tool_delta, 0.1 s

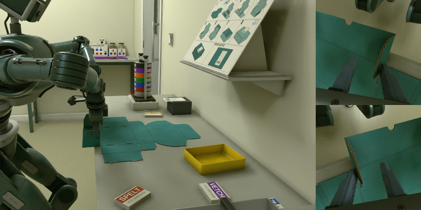R -235 393 1093, -9 91 40, -22 -41 89, 40. L -280 392 1292, 10 91 -41, -21 42 88, 41. Base. Camera 464, 1 26 97, 100 -2 0

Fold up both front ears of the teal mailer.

R499520520500500500499 L500480521500500500499 B500500500
